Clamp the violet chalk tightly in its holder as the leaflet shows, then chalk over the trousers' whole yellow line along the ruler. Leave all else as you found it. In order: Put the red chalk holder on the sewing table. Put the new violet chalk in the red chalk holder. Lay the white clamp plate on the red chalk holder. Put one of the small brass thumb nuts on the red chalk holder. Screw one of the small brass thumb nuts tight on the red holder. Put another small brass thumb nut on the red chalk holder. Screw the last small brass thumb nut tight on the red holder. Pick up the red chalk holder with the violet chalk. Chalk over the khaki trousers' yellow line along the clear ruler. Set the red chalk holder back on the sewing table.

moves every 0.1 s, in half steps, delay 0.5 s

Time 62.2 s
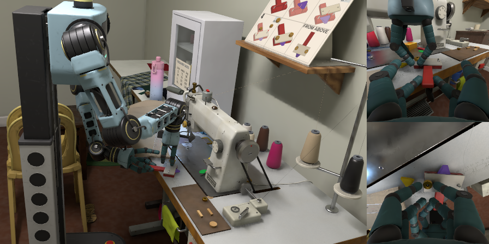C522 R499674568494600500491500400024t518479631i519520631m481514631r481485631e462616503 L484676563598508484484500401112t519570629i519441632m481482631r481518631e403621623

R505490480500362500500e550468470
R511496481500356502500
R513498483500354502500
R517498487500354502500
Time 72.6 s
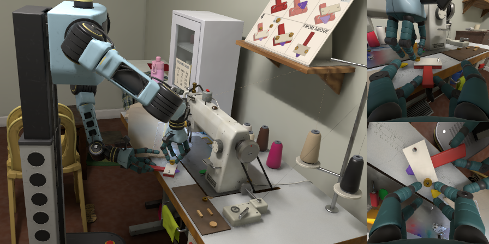C522 R505673572501600505404500529021t519481631i519519631m481519631r481481631e492588500 L484676563598508484484500401112t519570629i519441632m481482631r481518631e404621623

R488504493500426500500
hold
hold
hold
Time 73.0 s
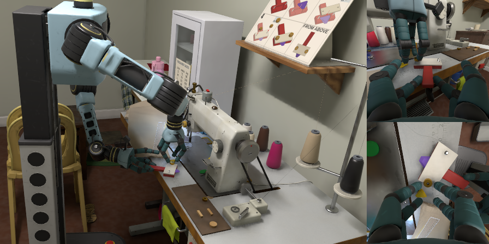C522 R501673572497600504417500445021t519481631i519519631m481519631r481481631e494584502 L484676563598508484484500401112t519570629i519441632m481482631r481518631e403621623

hold
R500498500500502500500t500505500i500496500m500496500r500504500
R500498500500504500500
R500500500500506500500t500505500i500496500m500496500
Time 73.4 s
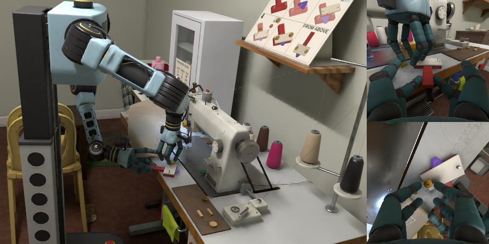C522 R499673571496600503439500421021t519481631i519519631m481519631r481481631e495583502 L484676563598508484484500401112t519570629i519441632m481482631r481518631e403621623

R498500502500508500500t500505500i500496500m500496500r500504500
R498500502500508500500t500505500i500496500m500496500r500504500
R498498502500508500500t500499500i500499500m500496500
R500500500500508500500i500501500m500496500r500504500
R500500500500514500500m500496501r500504501
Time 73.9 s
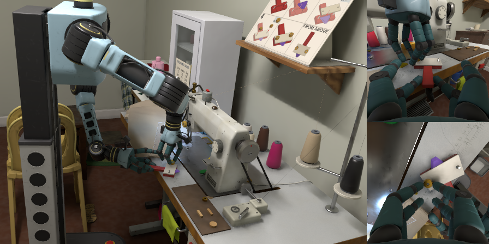C522 R500673571496600503437500422013t519486631i519516631m481515631r481485631e495583502 L484676563598508484484500401112t519570629i519441632m481482631r481518631e403621623

R506502504500548500500m500496501
R509502509500588500500m500495500r500504500
R515504509500616500500m500495500r500505500
R516504507500628500500t500506498i500491497m500492496r500508496
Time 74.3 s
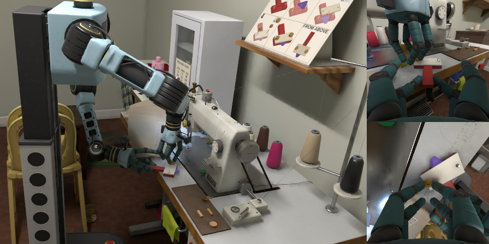C522 R500673571496600503434500425012t519486631i519515631m481511631r481488631e495583502 L484676563598508484484500401112t519570629i519441632m481482631r481518631e403621623

R518502501500630498500e488520495
R518500499500632498500t500507498i500490497m500492496r500508496e488518493
R518500495500632500500e488520493
R517502491500632500500t500505498m500493497r500507497e485522491
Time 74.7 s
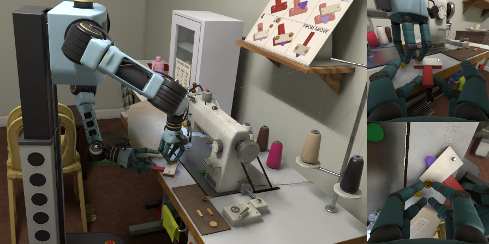C522 R501674572497600504413499451014t519485631i519516631m481507631r481492631e494584502 L484676563598508484484500401112t519570629i519441632m481482631r481518631e403621623

R513504489500632500500e483524491
R511504485500632498500
R507506482500632498500
R505506480500632500500
